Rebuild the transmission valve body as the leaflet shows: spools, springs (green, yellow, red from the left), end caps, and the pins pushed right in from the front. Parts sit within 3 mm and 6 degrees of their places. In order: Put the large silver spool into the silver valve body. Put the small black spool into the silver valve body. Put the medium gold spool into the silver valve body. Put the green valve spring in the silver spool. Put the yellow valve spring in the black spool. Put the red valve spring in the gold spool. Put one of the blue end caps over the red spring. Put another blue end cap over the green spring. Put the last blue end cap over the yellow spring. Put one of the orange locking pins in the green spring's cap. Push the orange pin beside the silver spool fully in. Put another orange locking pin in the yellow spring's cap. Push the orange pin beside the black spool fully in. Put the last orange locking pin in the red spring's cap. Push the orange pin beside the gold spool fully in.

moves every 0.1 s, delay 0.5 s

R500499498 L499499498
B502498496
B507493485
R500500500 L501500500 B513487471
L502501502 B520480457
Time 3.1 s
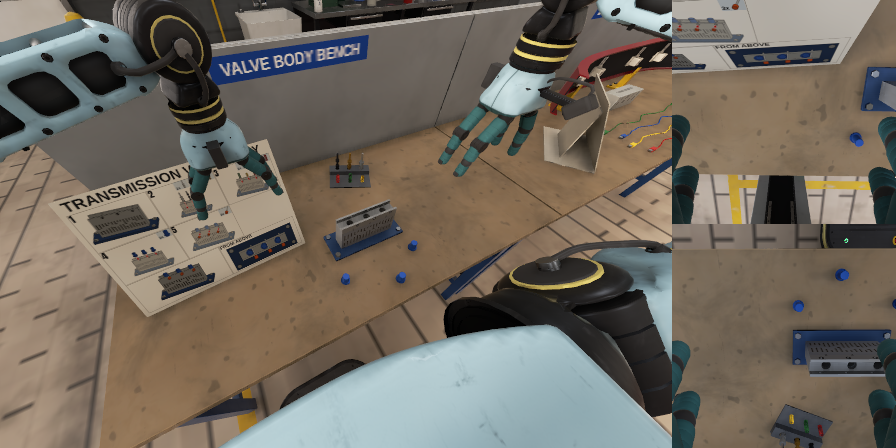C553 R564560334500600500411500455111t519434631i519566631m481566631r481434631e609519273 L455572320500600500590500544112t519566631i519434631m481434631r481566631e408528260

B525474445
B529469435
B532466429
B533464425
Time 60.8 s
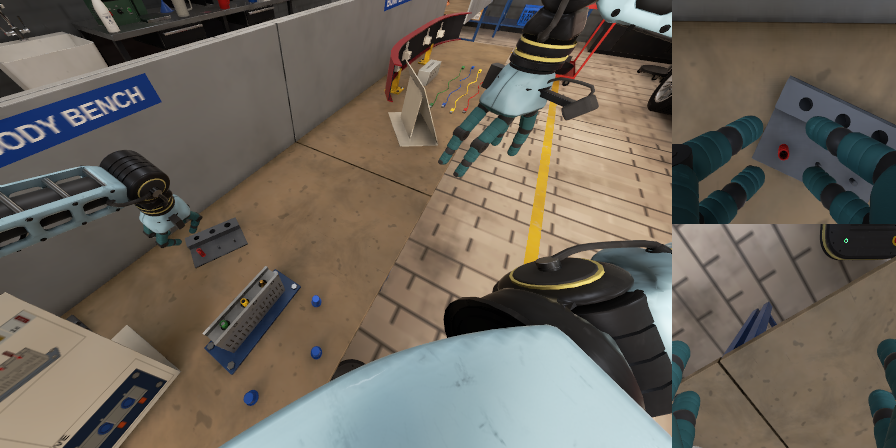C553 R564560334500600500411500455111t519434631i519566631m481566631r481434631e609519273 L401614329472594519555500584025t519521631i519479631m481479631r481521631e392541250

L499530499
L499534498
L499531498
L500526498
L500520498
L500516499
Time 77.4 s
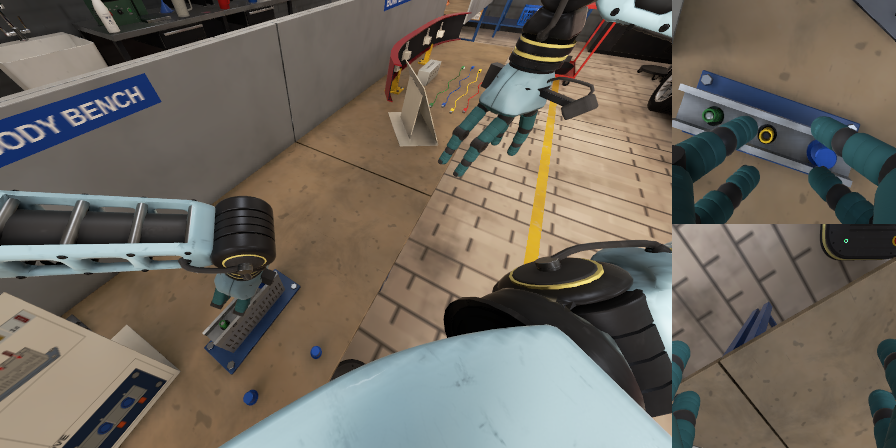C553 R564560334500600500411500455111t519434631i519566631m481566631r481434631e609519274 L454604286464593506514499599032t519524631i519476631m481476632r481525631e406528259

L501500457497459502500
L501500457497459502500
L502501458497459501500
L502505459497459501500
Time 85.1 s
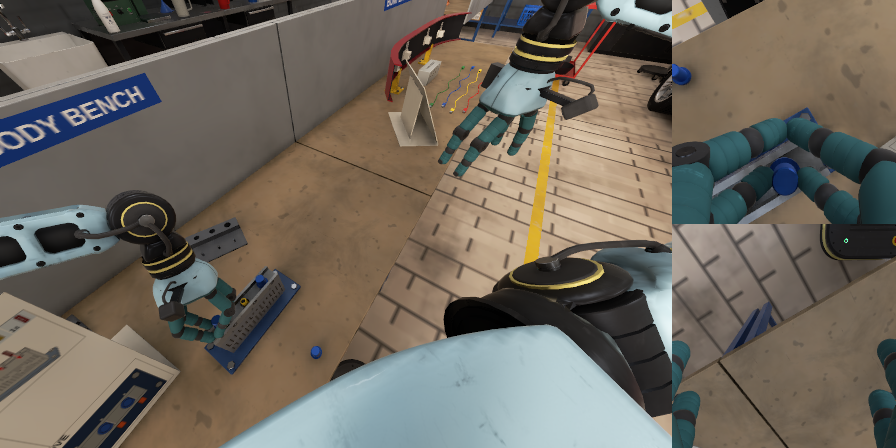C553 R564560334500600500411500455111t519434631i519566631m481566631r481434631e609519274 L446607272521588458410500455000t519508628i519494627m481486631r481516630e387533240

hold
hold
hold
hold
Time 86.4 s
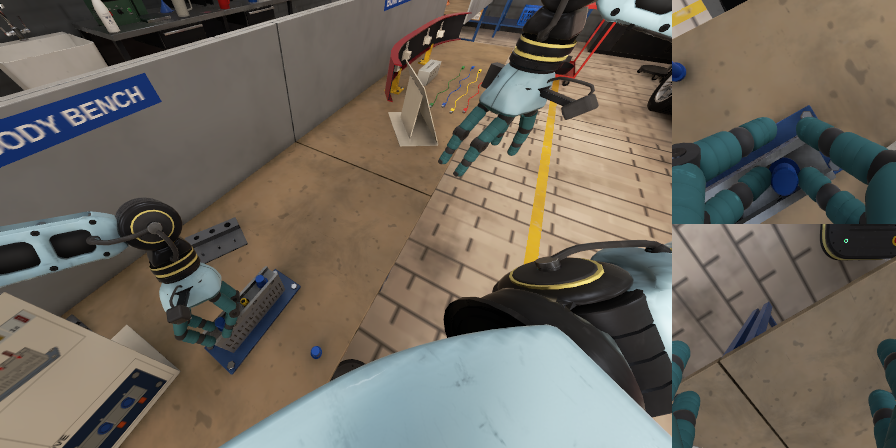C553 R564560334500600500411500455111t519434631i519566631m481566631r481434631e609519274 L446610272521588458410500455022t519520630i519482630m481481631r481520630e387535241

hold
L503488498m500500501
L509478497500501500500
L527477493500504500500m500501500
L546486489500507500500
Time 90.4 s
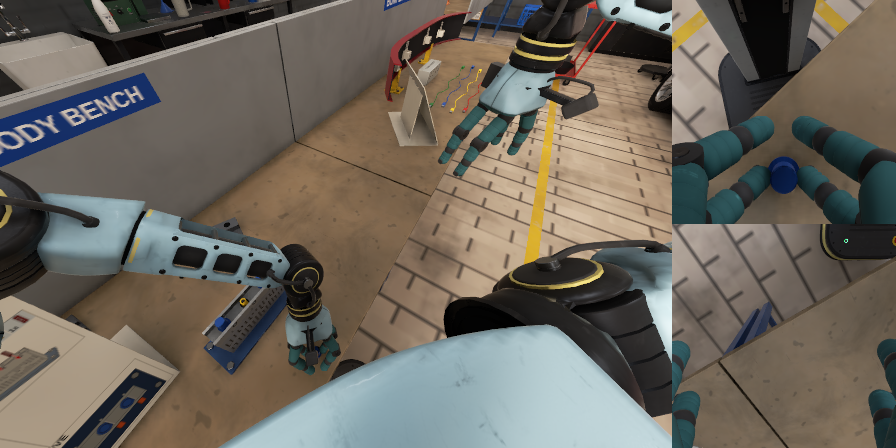C553 R564560334500600500411500455111t519434631i519566631m481566631r481434631e608519274 L489632263509588454402500479006t519511630i519488630m481485631r481515631e426535271

Lt500503501i500496502m500504499r500496499
hold
Lt500501500i500499500m500506498r500494498
L499492498t500496499i500505498m500511496r500489496
L499480498500499500500t500495498i500507497m500513495r500487495
L500463499500498500500m500512495
L500448499500497500500t500500499i500500499m500508497r500491497
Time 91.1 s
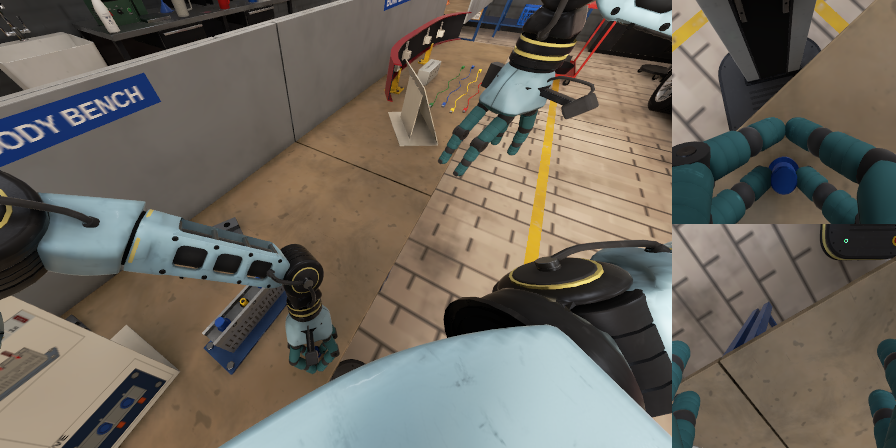C553 R564560334500600500411500455111t519434631i519566631m481566631r481434631e608519274 L489632263509588454402500479002t519509630i519491629m481485631r481515631e426536271

L496439501500496500500t500503501i500496501m500503498r500496498
L489436504500495500500m500503499e479464476
L476445511499494500500t500501501i500499501m500506498r500494498e476467473
L461461520499492500500t500497499i500505498m500511496r500489496
L449478526499491500500t500495498i500507497m500513495r500487495
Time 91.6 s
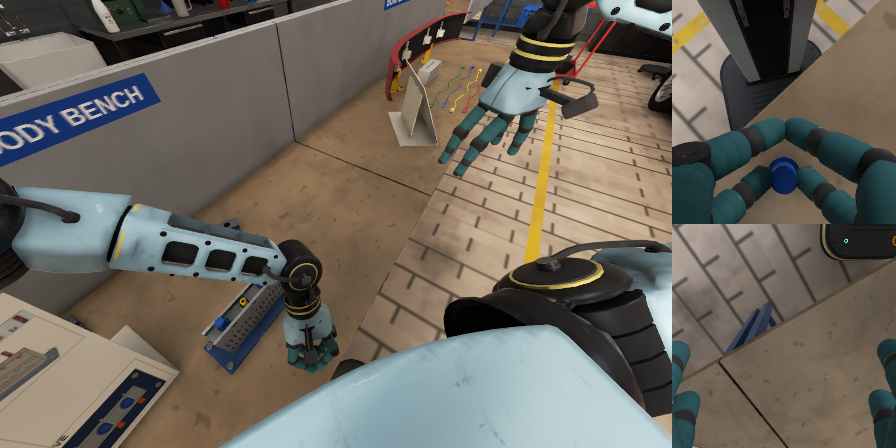C553 R564560334500600500411500455111t519434631i519566631m481566631r481434631e608519274 L489624263510588454403500478000t519507629i519494628m481486631r481515631e423529268

L441490530499490500500
L439497532499491500500
L439499532500491501500t500503501i500496502m500504499r500496499e470512483
L447504527500492501500
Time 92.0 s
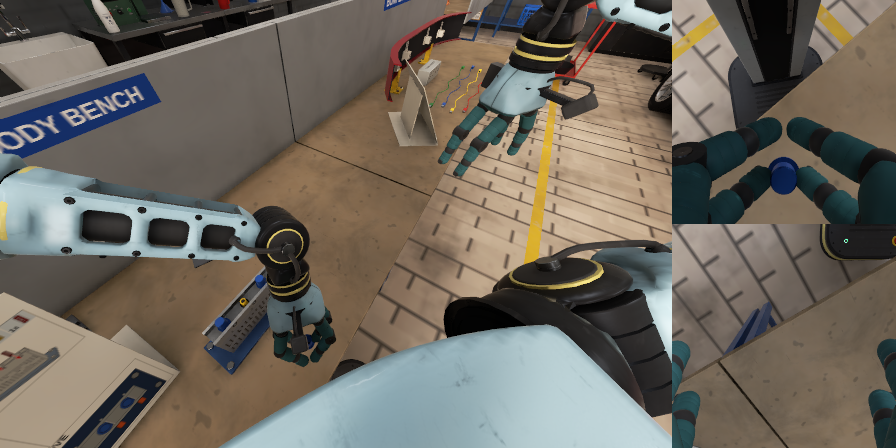C553 R563560334500600500411500455111t519434631i519566631m481566631r481434631e608519274 L484605265513589456404500472002t519509630i519491629m481485631r481515631e415518259

L460510519500494501500
L474514511t500498500i500502499m500509497r500491497
Lt500495498i500507497m500513495r500487495
hold
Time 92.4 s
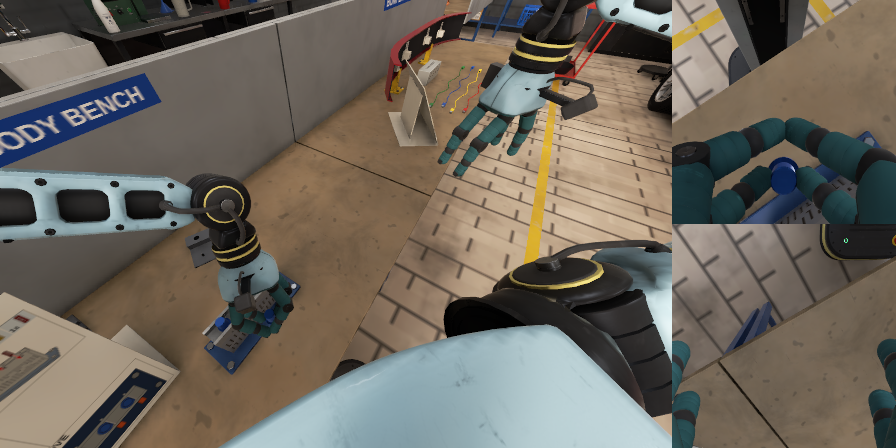C553 R564560334500600500411500455111t519434631i519566631m481566631r481434631e609519274 L466601276519588457408501461000t519507629i519494628m481486630r481514631e404519252

Lm500512495
Lt500501500i500500499m500508497r500492497
Lt500503502i500496502m500503499r500496499
L499500499
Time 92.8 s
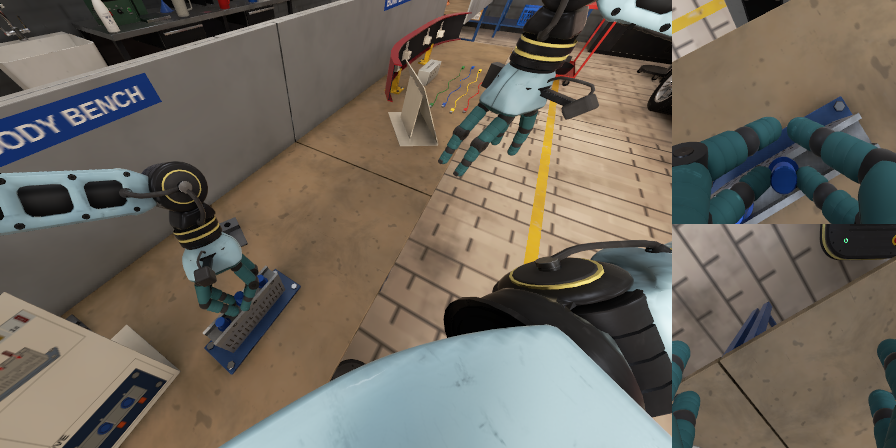C553 R564560334500600500411500455111t519434631i519566631m481566631r481434631e609519274 L453604283522588458411501455001t519508629i519492629m481485631r481515631e399523250

L499502499t500501501i500499501m500506498r500494498
L500504499t500496498i500505498m500511496r500489496
L500506498t500495497i500507496m500513495r500487494
L500507498i500506497r500487495
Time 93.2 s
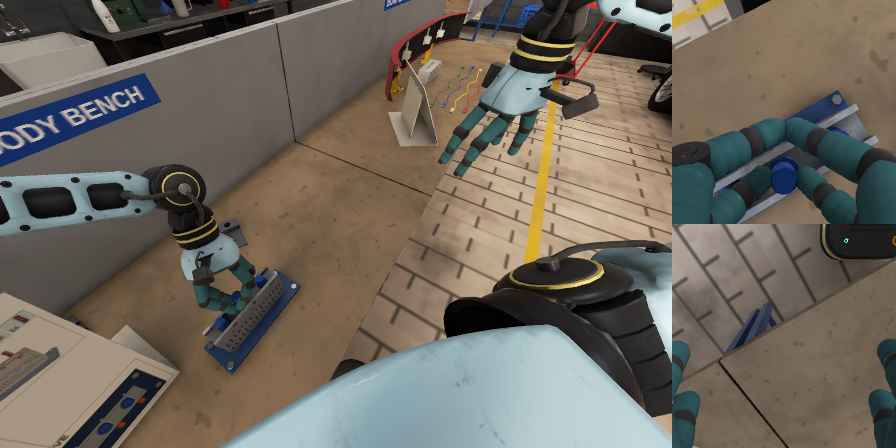C553 R564560334500600500411500455111t519434631i519566631m481566631r481434631e609519274 L453604283521588458411500455000t519507629i519493628m481486631r481515631e399523250

L500507498m500512495
L500507499t500503502i500496502m500504499r500497499
L499509499
L499511499t500503501
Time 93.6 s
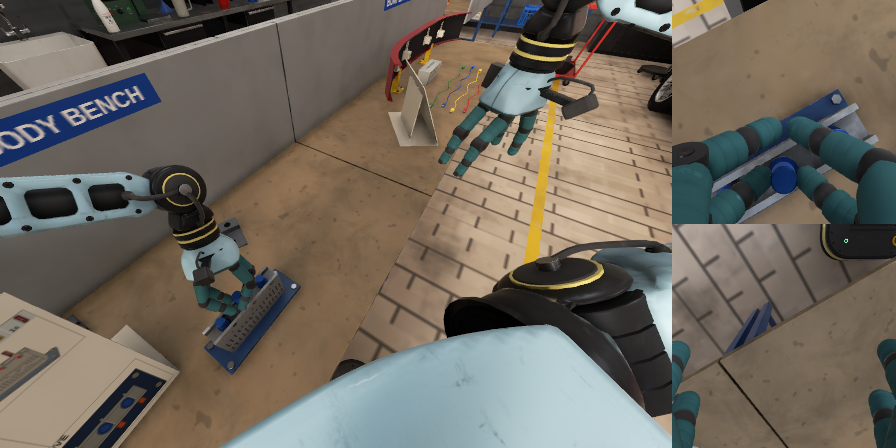C553 R564560334500600500411500455111t519434631i519566631m481566631r481434631e609519274 L453605283521588458411500455000t519508629i519493629m481485631r481515631e399524251

L499509499t500498499i500502499m500508497r500491497
Lt500495498i500507497m500513495r500487495
Lt500495498
Lm500512495
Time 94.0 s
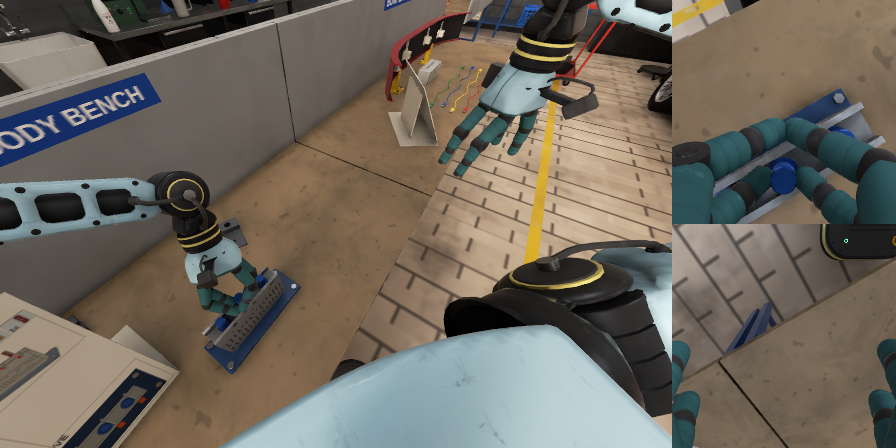C553 R564560334500600500411500455111t519434631i519566631m481566631r481434631e609519274 L453608283521588458411500455000t519508629i519493629m481485631r481515631e399525252

Lt500501500i500500499m500508497r500492497
Lt500503501i500496501m500503498r500496498
hold
Lt500503501i500496502m500503499r500497499
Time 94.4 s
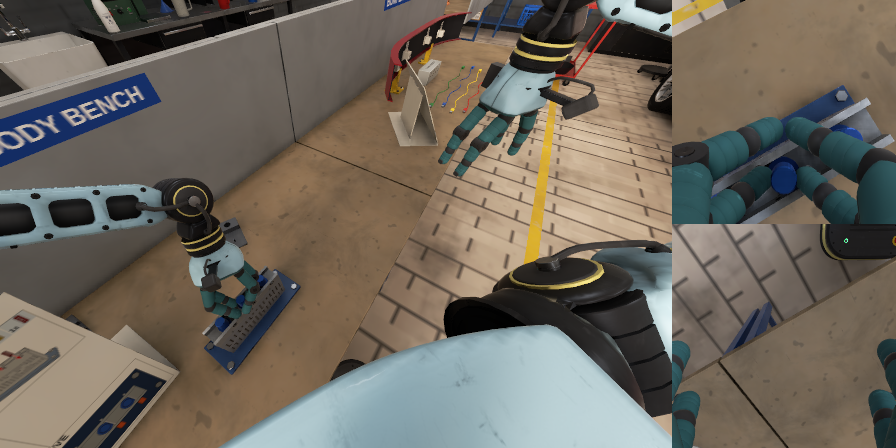C553 R564560334500600500411500455111t519434631i519566631m481566631r481434631e609519274 L453611283521588458411500455000t519507629i519493628m481486631r481515631e400526252

Lt500508501i500492502m500498500r500502500
Lt500513501i500488502m500493500r500507500
Lt500513501i500487501m500492500r500509500
Lm500493501
hold
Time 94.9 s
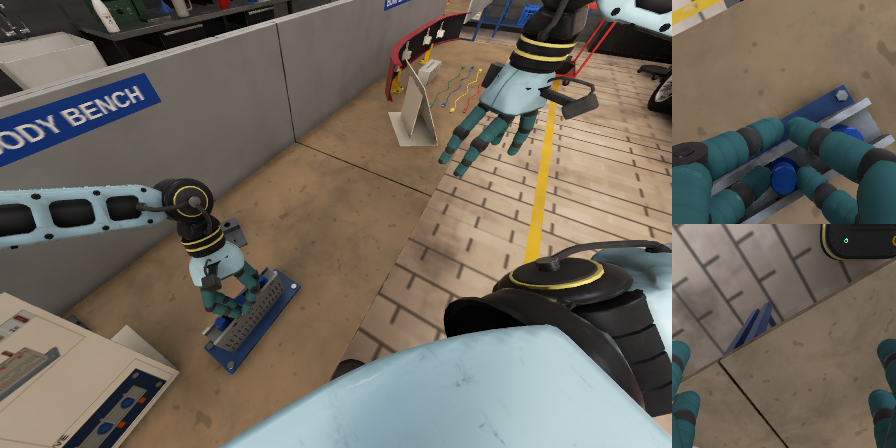C553 R564560334500600500410500455111t519434631i519566631m481566631r481434631e609519274 L453611283521588458411500455002t519509630i519491629m481485630r481515631e399526252

Lm500496500
Lm500496500
Lm500496501r500502501
Lm500496501
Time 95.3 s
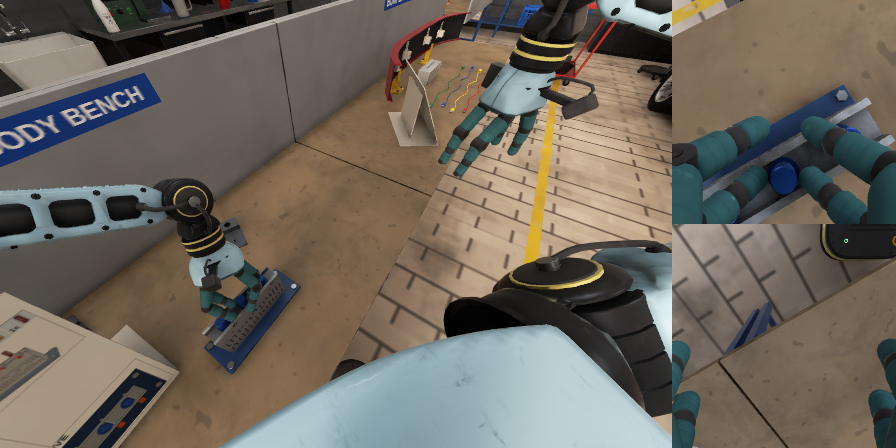C553 R564560334500600500411500455111t519434631i519566631m481566631r481434631e609519274 L453611283521588458411500455026t519522631i519480631m481479630r481521631e399526252

Lr500503501
hold
Lm500496501
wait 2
R499497498e500497501 L500498499r500504501e500498501
R499492498e500492501 L500493499m500495501e500493501
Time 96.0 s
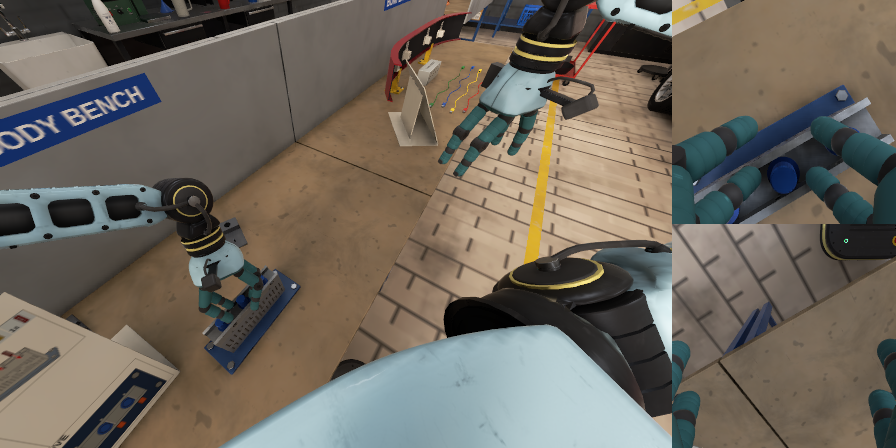C553 R564560334500600500411500455111t519434631i519566631m481566631r481434631e609519274 L453610283521588458411500455032t519524631i519476631m481477631r481523631e399526252

R500486498e500486501 L500487498e500487501
R500480498e500480501 L499480498m500501500r500500499e500481500
R500474498e499475501 L499474498r500498499e500476500
R500469498e499472501 L499469499e500472499
R499465499e498471502 L500466499m500502500e500470499
R499467499e499472502 L500468499e500471499
R499470499e499472501 L500471499e500472500
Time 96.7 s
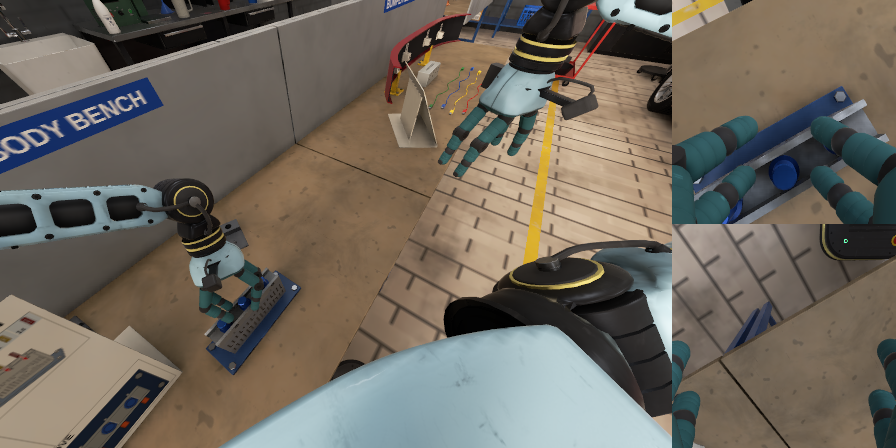C553 R564560334500600500411500455111t519434631i519566631m481566631r481434631e609520273 L453611283521588458411500455032t519524631i519476631m481473632r481526632e399526252

R500473498e500473501 L499473498e500473500
R500472498e500473501 L499473498e500473500
R500473498e500473501 L499474498e500474501
R499472498e500473501 L500473499e500473501
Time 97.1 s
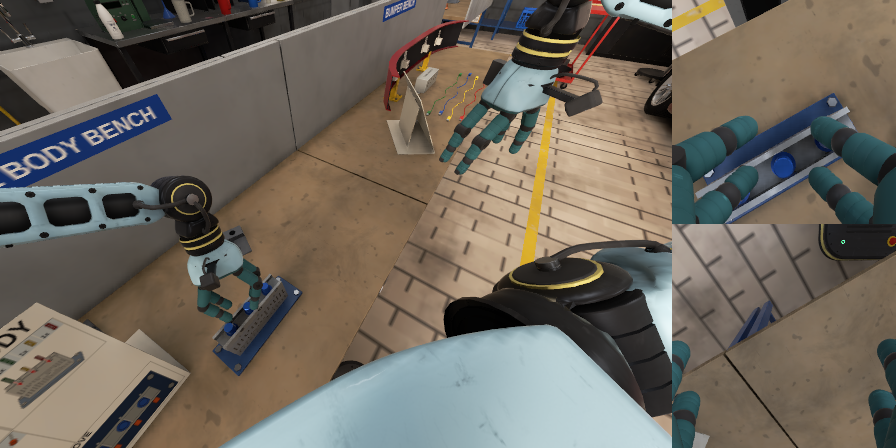C553 R564559334500600500411500455111t519434631i519566631m481566631r481434631e608519274 L453609283521588458411500455032t519524631i519476631m481475631r481525631e399525252

R499472498e500472501 L500472499e501473501
R499471498e499472501 L500471499e501472500
R500473498e499473501 L500473498e500474500
R500473498e500474501 L499473498e500474500
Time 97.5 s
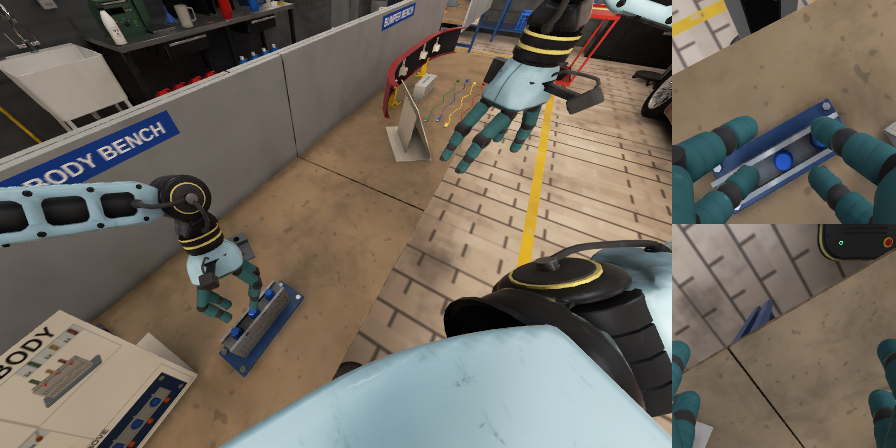C553 R564559334500600500410500455111t519434631i519566631m481566631r481434631e608519274 L452609283521588458411500455032t519524631i519476631m481476631r481524631e399525252

R500473498e500474501 L499473498e500474500
R499473498e500474501 L499473499e500474501
R499473498e500473501 L500474499e500475501
R499473498e500473501 L500474499e500474501
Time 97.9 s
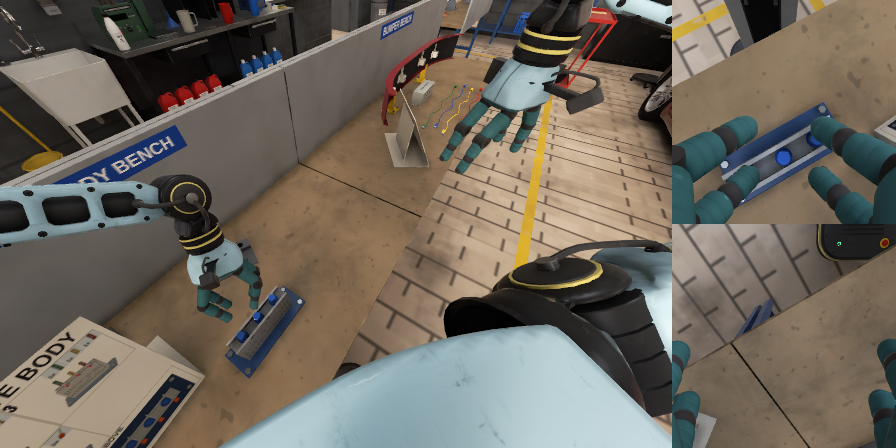C553 R564558334500600500411500455111t519434631i519566631m481566631r481434631e608519274 L453609283521588458411500455032t519524631i519476631m481476631r481524631e399525252

R500472499e500472501 L500473498e500473501
R500472498e500472501 L499472498e500472500
R500472498e500472501 L499472498e500472500
R499474498e500473501 L499475498e501474501
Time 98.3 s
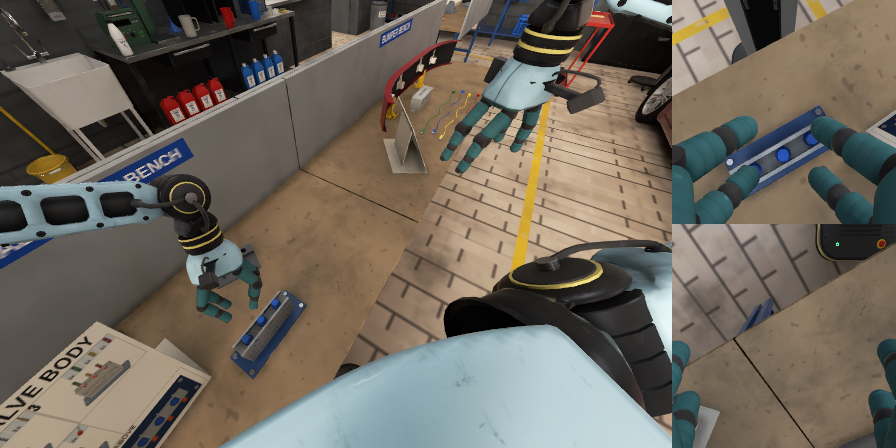C553 R564559334500600500411500455111t519434631i519566631m481566631r481434631e608519274 L453609283521588458411500455032t519524631i519476631m481476631r481524631e399525252

R499479498e500475501 L500479499e501477503
R499485498e500481501 L500485499e501483502
hold
hold
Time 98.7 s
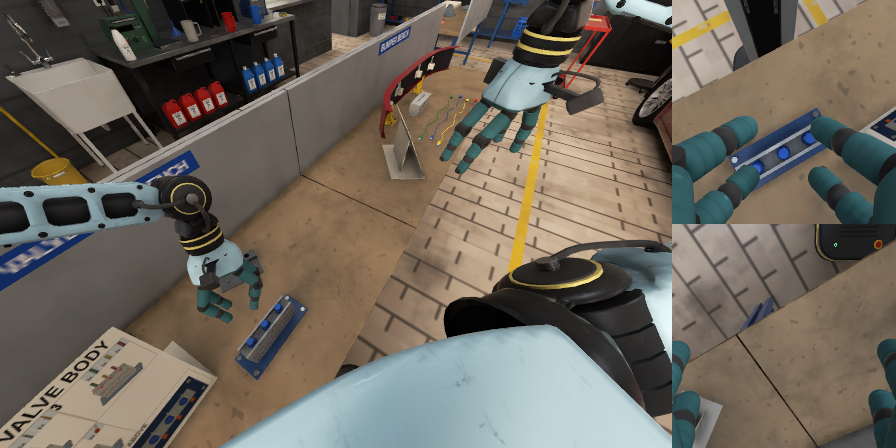C553 R564559334500600500410500455111t519434631i519566631m481566631r481434631e609519273 L453609283521588458411500455032t519524631i519476631m481476631r481524631e399525252

hold
hold
R500498498 B499503497
B496515488
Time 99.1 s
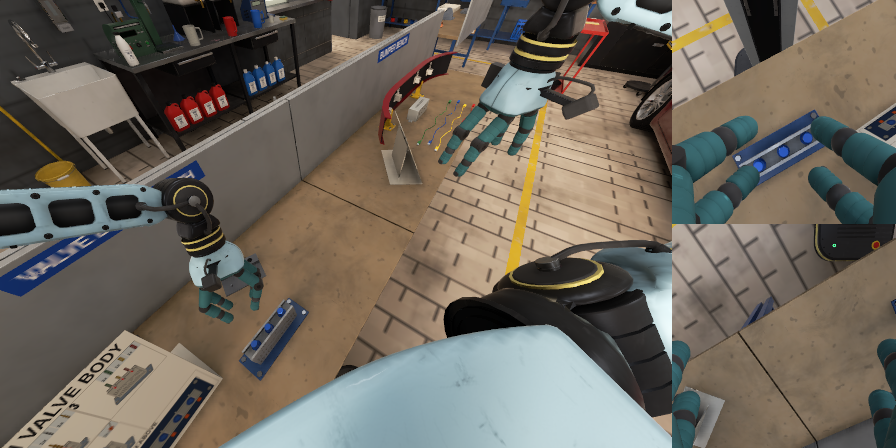C553 R564560334500600500411500455111t519434631i519566631m481566631r481434631e609519273 L453611283521588458411500455032t519524631i519476631m481476631r481524631e400526252

B493530476
B491543467
B490547464
B490544466
B493532475
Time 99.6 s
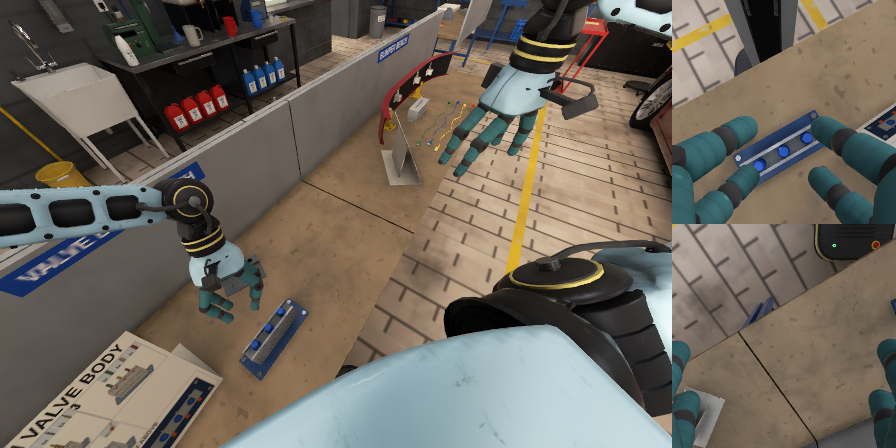C553 R564560334500600499411500455111t519434631i519566631m481566631r481434631e607519271 L452610283521588458411500455032t519524631i519476631m481476631r481524631e398526251

B497516487
hold
hold
hold
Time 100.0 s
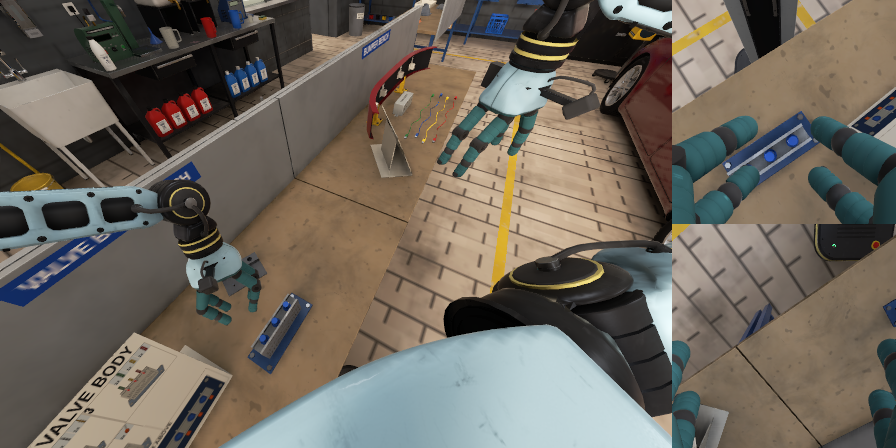C553 R563560333500600500411500455111t519434631i519566631m481566631r481434631e608519271 L452610283521588458411500455032t519524631i519476631m481476631r481524631e398526252

hold
hold
hold
hold
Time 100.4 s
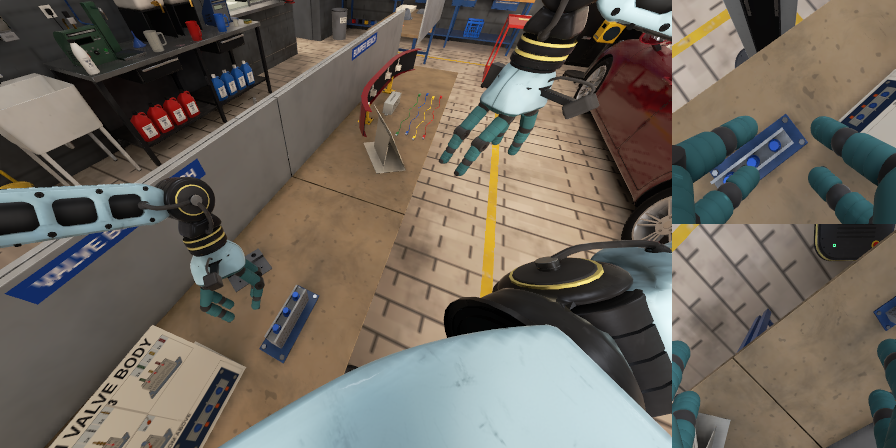C553 R565560335500600500410500455111t519434631i519566631m481566631r481434631e610519274 L454611284521588458411500455032t519524631i519476631m481476631r481524631e401526254

hold
hold
hold
hold
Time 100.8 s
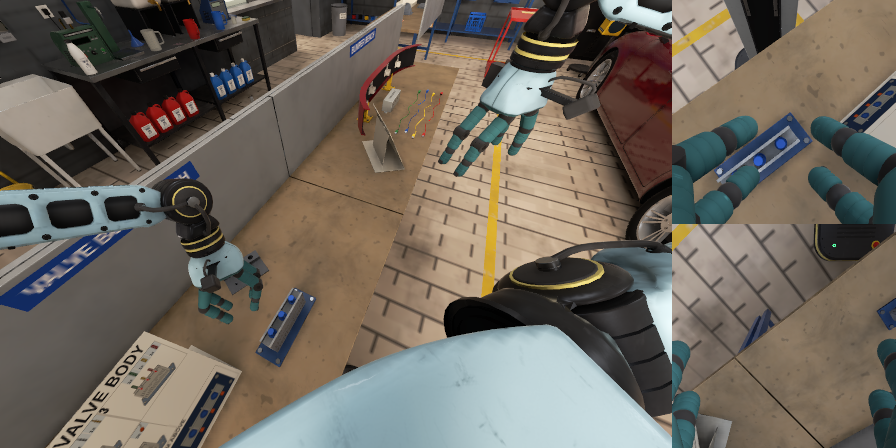C553 R563560333500600500411500455111t519434631i519566631m481566631r481434631e608519273 L452610283521588458411500455032t519524631i519476631m481476631r481524631e399526252

hold
L488507499500505500500t500499500i500501500m500503499r500498500
L478515504500510500500t500495499i500507499m500508498r500493499
L466525508501516500500t500499500i500502500m500503499r500498500
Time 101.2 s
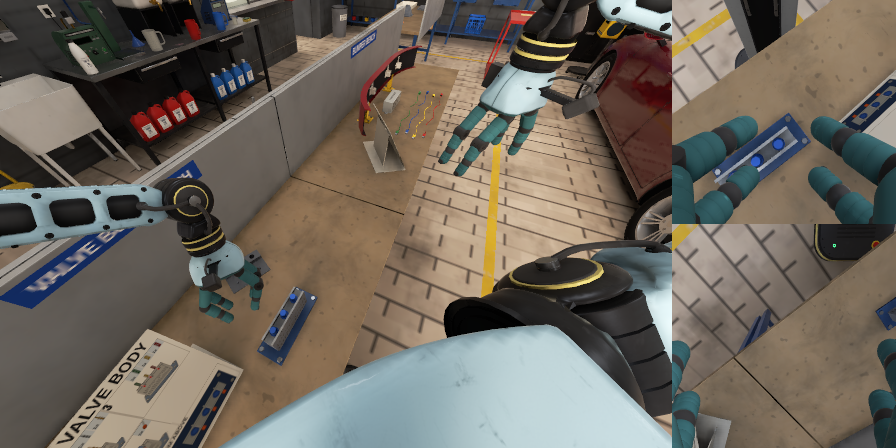C553 R564560334500600499410500455111t519434631i519566631m481566631r481434631e608519273 L453610283521588458411500455032t519524631i519476631m481476631r481524631e399526252

L456531511501520500500t500496499i500506499m500507499r500494499e494525505
L450535511502523500500t500499500i500501500m500501500r500499500e492530504
L446537511502524501500t500496499i500506499m500505499r500494499e491535503
L445537510502525501500t500499500i500501500m500501500r500499500e492536502
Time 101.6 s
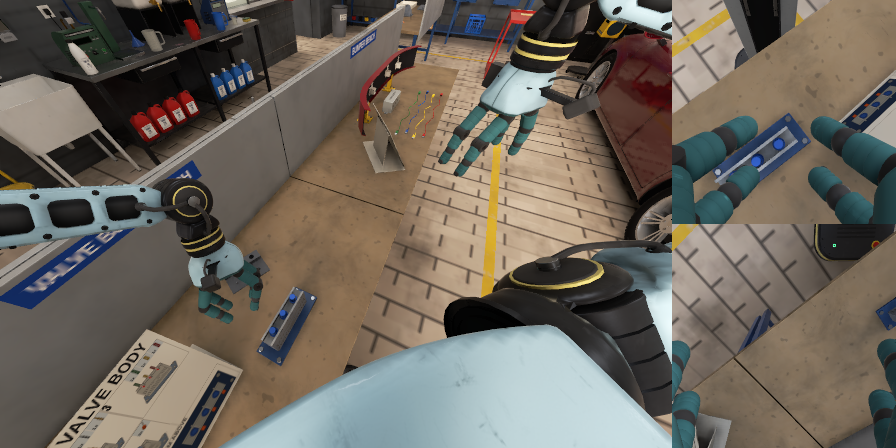C553 R564560334500600500411500455111t519434631i519566631m481566631r481434631e609519274 L451612284520588457409500457031t519524631i519476631m481477631r481524631e399527253

L445537510502525501500t500496500i500506499m500505499r500494499
L446537510502526501500t500501501i500497501m500496501r500503501e497531502
L446537510502526501500e498530501
L446538509502526501500
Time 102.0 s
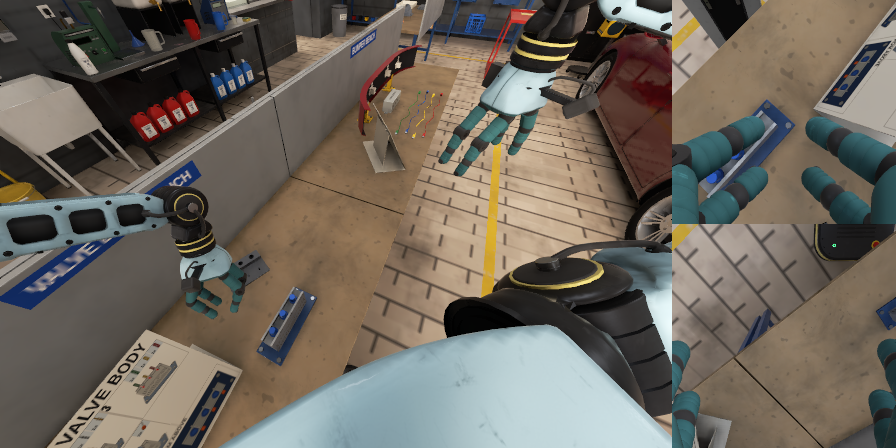C553 R564560334500600500411500455111t519434631i519566631m481566631r481434631e608519273 L436622287511588455402501479023t519520630i519481630m481482630r481519630e397537254

L445538508502527501500e499528498
L444537505503528500500t500501500e496526494
L444536501503529500500e495524493
L444536494503530500500e490522485
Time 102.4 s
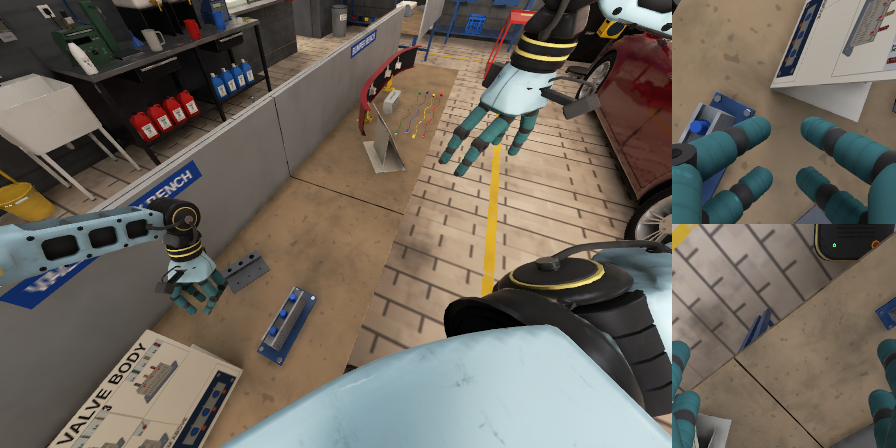C553 R564560334500600500410500455111t519434631i519566631m481566631r481434631e609519273 L418635291498589455400502508018t519518631i519484630m481484630r481517630e395548255

L444534488503532500500e486518480
L445532479504533499500e479514471
L446529472504534498500e475512463
L449527464504534498500e473508456
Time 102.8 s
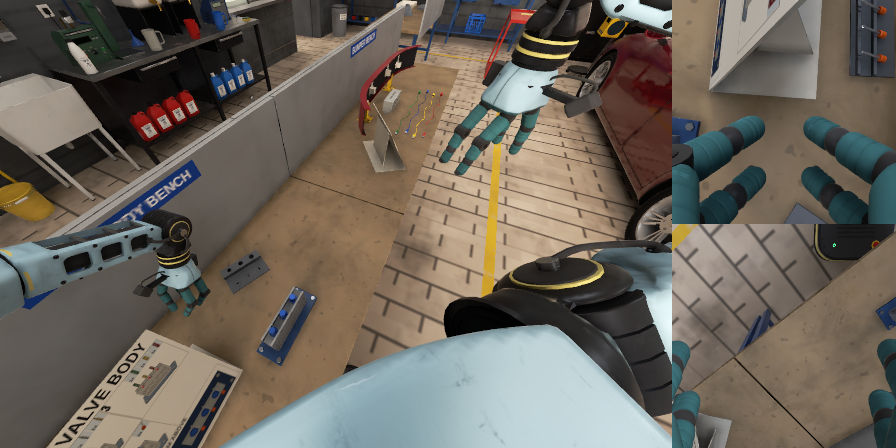C553 R564560334500600500411500455111t519434631i519566631m481566631r481434631e609519273 L397649294484590460409502541024t519520631i519480631m481480631r481520631e394557253

L452525458503534498500e474508449
L454523454503535498500e476506446
L457523452502535498500e480508444
L458525453501536499500e486507448
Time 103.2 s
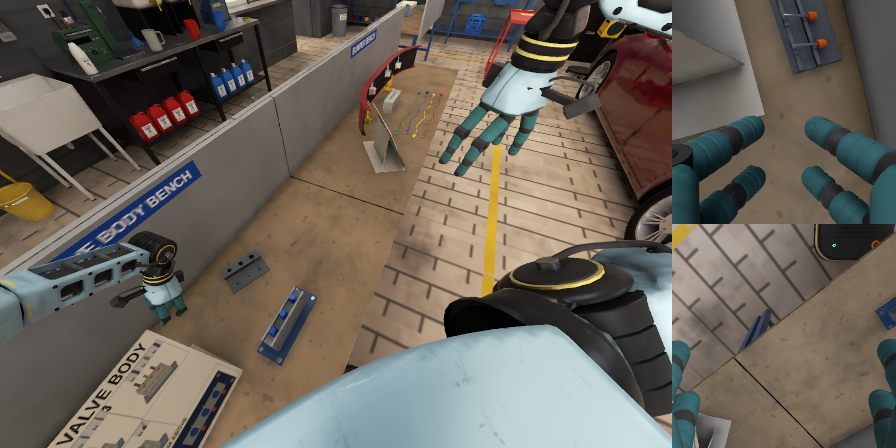C553 R564560334500600500411500455111t519434631i519566631m481566631r481434631e609519273 L381659290474591469427502568024t519520631i519480631m481480631r481520631e388562245

L460527455500537501500e491510452
L464527463501539504500
L470526472501539507500
L478522484502535508500
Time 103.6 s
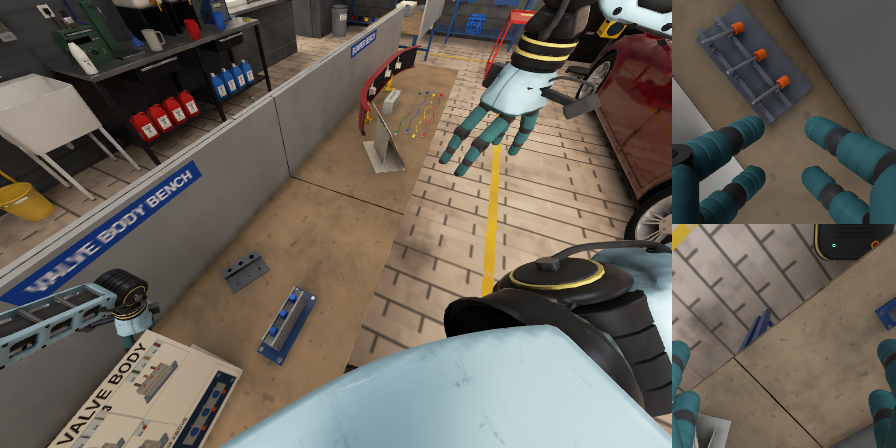C553 R564560334500600500411500455111t519434631i519566631m481566631r481434631e609519273 L364668278467593484459501591024t519520631i519480631m481480631r481520631e380565228

L485518493502530507500
L492511498502519505500
L497505499501510502500
hold
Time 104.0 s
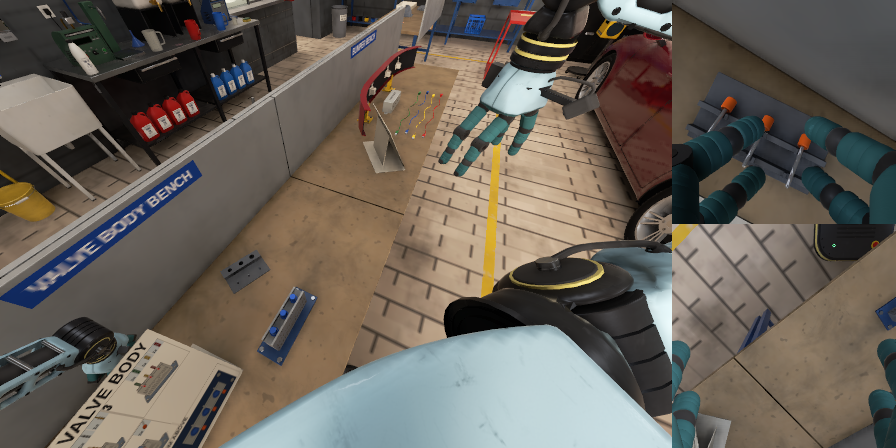C553 R564560334500600500411500455111t519434631i519566631m481566631r481434631e609519274 L351677264462593500501501600024t519520631i519480631m481480631r481520631e378568214

hold
hold
L501511501
L502521501500500498500
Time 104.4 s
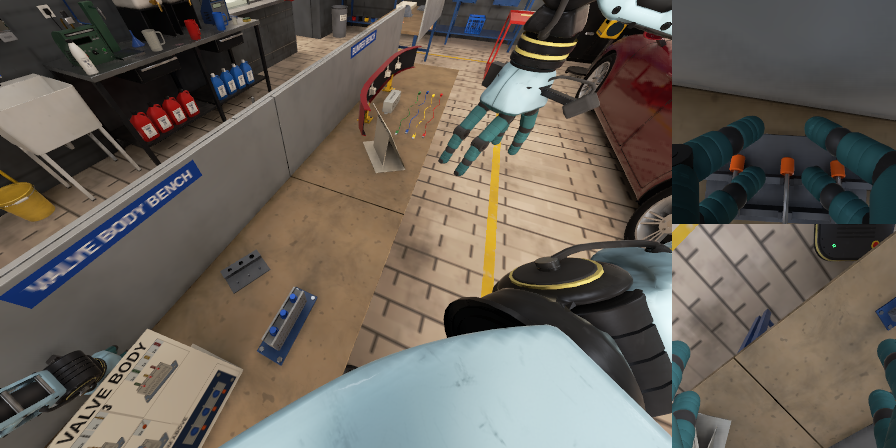C553 R564560334500600500410500455111t519434631i519566631m481566631r481434631e609519274 L346682262458589514532501595024t519520631i519480631m481480631r481520631e378570212

L502527501
L501524501
L501515500
L501507499
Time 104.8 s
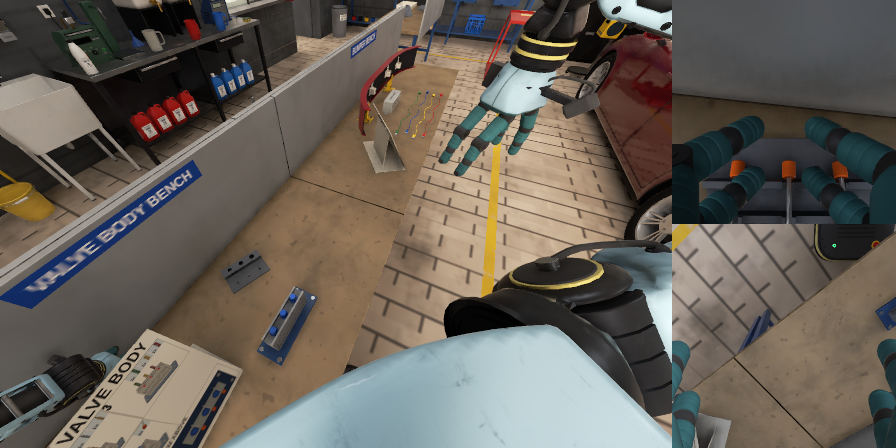C553 R564560334500600500411500455111t519434631i519566631m481566631r481434631e609519274 L345683262458589515534501594024t519520631i519480631m481480631r481520631e378570212

hold
hold
hold
hold
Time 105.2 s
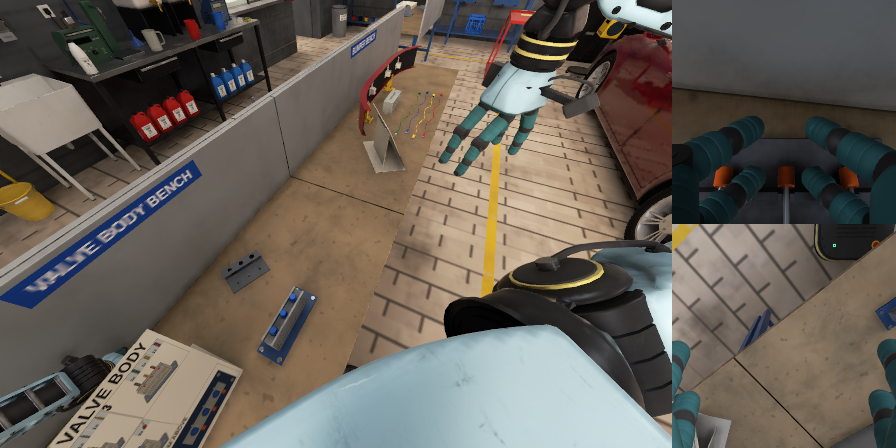C553 R564560334500600500411500455111t519434631i519566631m481566631r481434631e609519274 L346692262459590514534500594024t519520631i519480631m481480631r481520631e381576217

L504501498499501497500
L508501496497502493500e499498498
L511501495496503491500m500500501e499498498
L512502494496503490500e499498497
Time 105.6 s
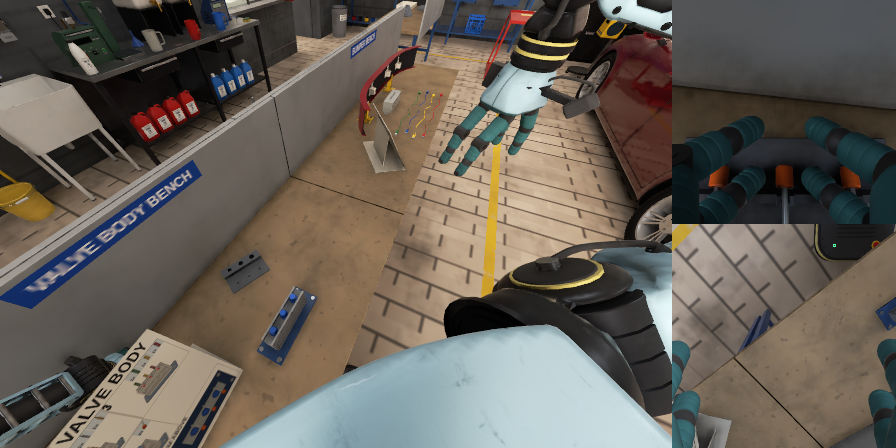C553 R564560334500600500411500455111t519434631i519566631m481566631r481434631e609519274 L346692263459590515534500594024t519520631i519480631m481480631r481520631e381577217

L511502494496503490500e500498497
L511502495496503490500
L511502495496503490500r500501501
L512502495496504490500
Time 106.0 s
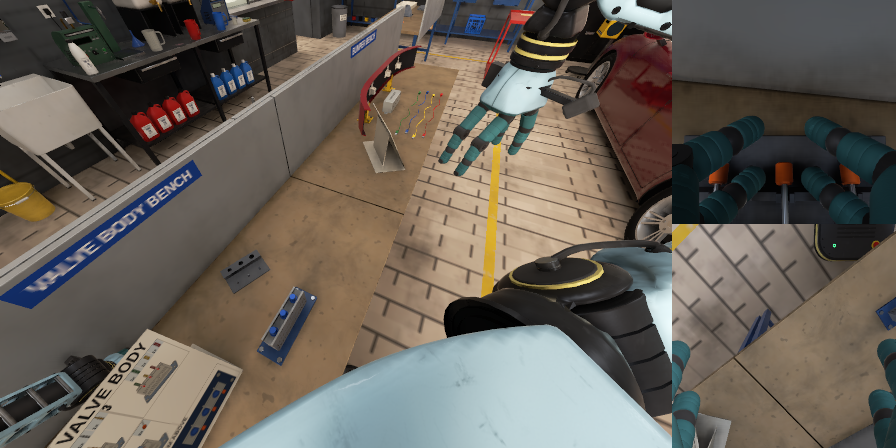C553 R564560334500600500411500455111t519434631i519566631m481566631r481434631e609519274 L348692262465593513535500594024t519520631i519480631m481480631r481520631e381576217

L512502494496504490500
L512502494496503491500
L508502495497502494500m500499500
L505501497
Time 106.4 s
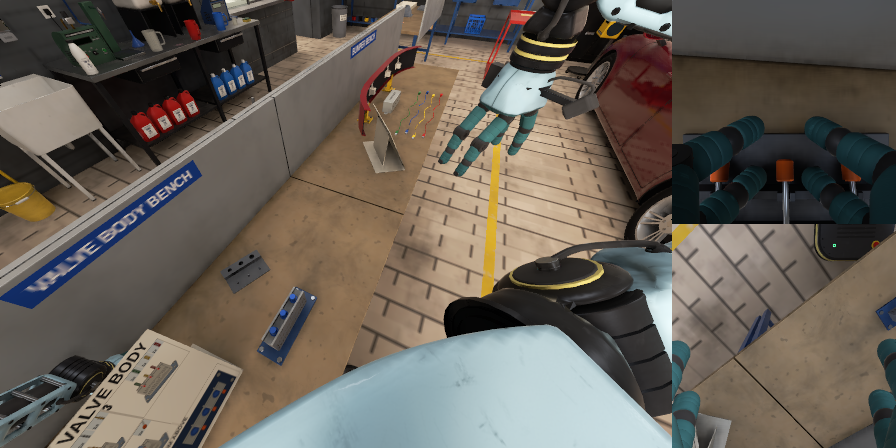C553 R564560334500600500411500455111t519434631i519566631m481566631r481434631e609519274 L351693260476597510539501592024t519520631i519480631m481481631r481520631e381576216

hold
Lm500499500r500501500
hold
hold
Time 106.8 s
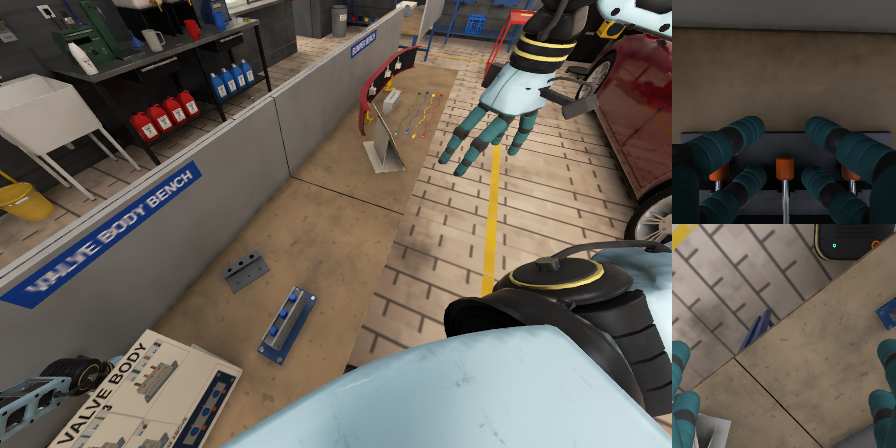C553 R564560334500600500411500455111t519434631i519566631m481566631r481434631e609519274 L355693259486599506542500591024t519520631i519480631m481480631r481520631e381576216

L498500500502500503500
L496500501503499505500
L496500501503499505500
hold
Lr500502500
hold
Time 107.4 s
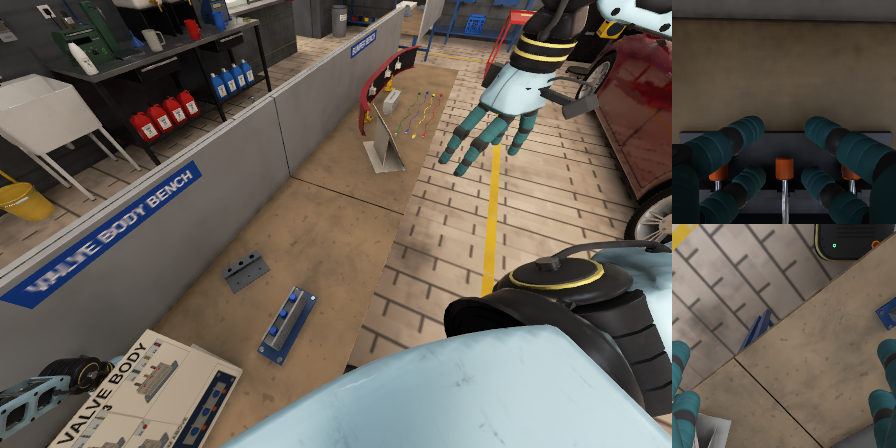C553 R564560334500600500411500455111t519434631i519566631m481566631r481434631e609519274 L356693259487599506542500591024t519520631i519480631m481480631r481520631e381576216

hold
hold
Lt500495500i500505500m500504500r500496500
hold
